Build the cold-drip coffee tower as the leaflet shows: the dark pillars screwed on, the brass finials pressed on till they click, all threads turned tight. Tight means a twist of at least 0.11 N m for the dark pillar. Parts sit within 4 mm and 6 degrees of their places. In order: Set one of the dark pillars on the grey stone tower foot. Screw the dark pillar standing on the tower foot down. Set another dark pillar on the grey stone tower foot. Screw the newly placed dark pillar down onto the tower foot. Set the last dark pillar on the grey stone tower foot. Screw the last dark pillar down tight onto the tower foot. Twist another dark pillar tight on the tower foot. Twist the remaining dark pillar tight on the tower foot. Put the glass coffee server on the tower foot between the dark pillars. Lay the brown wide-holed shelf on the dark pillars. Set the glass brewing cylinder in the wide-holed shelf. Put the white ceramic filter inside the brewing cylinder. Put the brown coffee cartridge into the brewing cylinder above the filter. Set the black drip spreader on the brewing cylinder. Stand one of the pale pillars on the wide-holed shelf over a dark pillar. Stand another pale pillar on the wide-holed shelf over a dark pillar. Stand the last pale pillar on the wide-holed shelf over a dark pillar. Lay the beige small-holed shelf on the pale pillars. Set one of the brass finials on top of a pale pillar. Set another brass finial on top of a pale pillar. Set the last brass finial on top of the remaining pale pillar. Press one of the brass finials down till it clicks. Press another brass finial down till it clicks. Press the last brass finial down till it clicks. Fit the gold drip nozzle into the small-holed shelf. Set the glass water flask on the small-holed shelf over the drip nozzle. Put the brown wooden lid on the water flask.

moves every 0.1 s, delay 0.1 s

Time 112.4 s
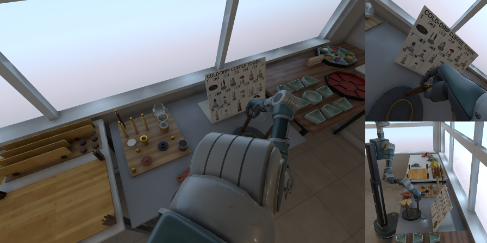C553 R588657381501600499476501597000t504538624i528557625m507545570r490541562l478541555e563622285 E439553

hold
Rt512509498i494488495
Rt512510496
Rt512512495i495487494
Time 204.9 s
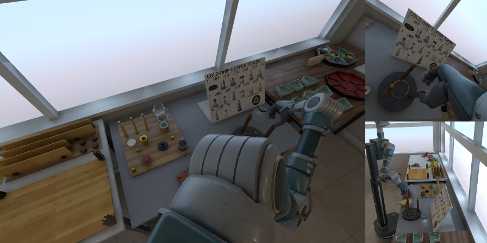C553 R605640361501600500490500599028t515525624i524569626m506568626r490540566l479539559e567621271 E439553

R514511506
R504510502
hold
hold
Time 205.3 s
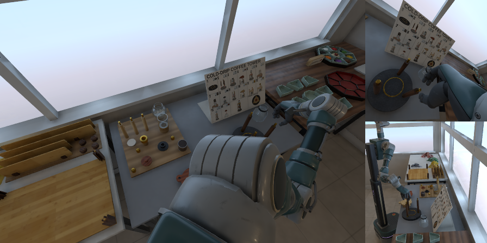C553 R611644364501600500490500599028t515525624i524569626m506568626r490540566l479539559e570618275 E439553

hold
hold
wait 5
R499506499
R499514499
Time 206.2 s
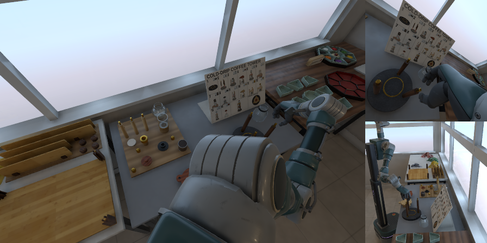C553 R611644364502600500490500600028t515525624i524569626m506568626r490540566l479539559e570618275 E439553

R499524499
R499529500
R499527500
R499519500
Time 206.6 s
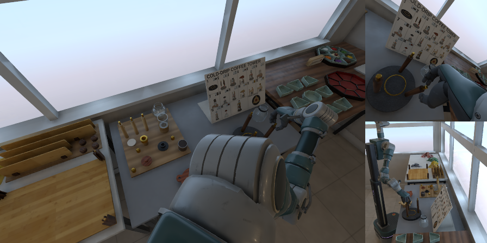C553 R611656364501600500490500600028t515525624i524569626m506568626r490540566l479539559e567620275 E439553

R499509499
hold
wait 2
Rt500505501i500494500m500494500
Rt500510501i500489500
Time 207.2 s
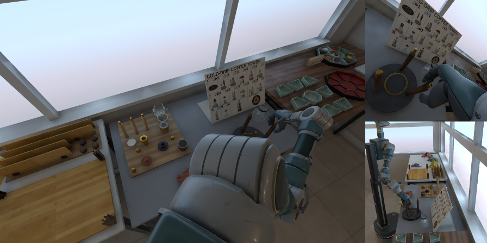C553 R612658364502600500490500599028t515525624i524569626m506568626r490540566l479539559e567621275 E439553

Rt500510500i500494500m500494500
Rt500506500i500494500m500494500
Rt501506498i499496499m500497499
Rt502516494i499491497m499492496r500500497l500500498
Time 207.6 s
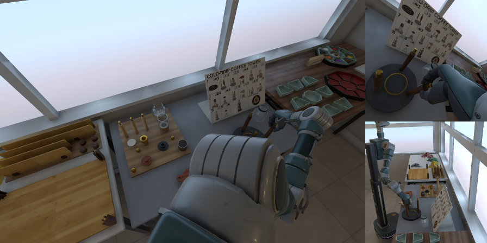C553 R611658364502600500490500599014t515532625i524562626m507562626r490540566l479539559e567621275 E439553

Rt502521492i498489496m499491495
Rt502519493i498490496m499492496r500500497l501500497
Rt502521492i498489496m500491496r500500497
Rt503522491r500500497l501501498
Ri498488496r500500497l500500498
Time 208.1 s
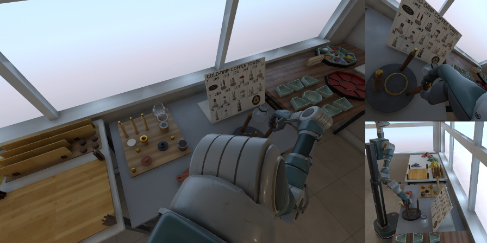C553 R611658364502600500490500600011t515534624i524561626m506561625r490540561l479540555e567621274 E439553

Rr500500497l500500498
hold
Rr500501497l500501498
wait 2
R498499500500507500500r500501498l500501498
R498499500500515500500
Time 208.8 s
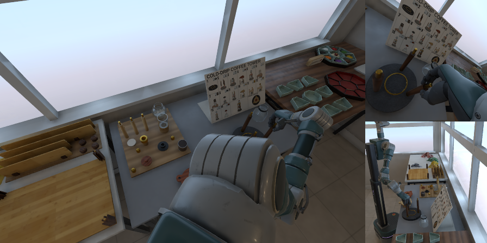C553 R611658364502600500490500600011t515534624i524561626m506561625r490541558l478541553e567621274 E439553

R497499500500519500500
R498499500500519500500i498489496r499502499
R498499500500518499500
R498499500499517499500t507525489i497489495m499488494
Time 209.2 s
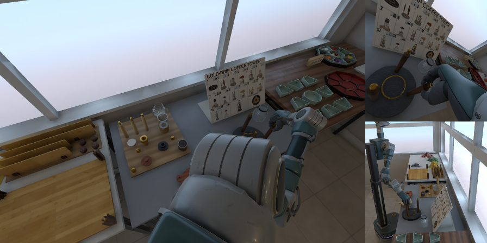C553 R611658364501600500514500599011t512534624i524559625m506561625r490542556l478542551e562624273 E439553

R498499500499516500500t509528488i497488495m499487494
R498499500500514500500t511531486i497487495m499485493
R498499499500510500500i497487495
R498499499500506500500t513531485m499484492
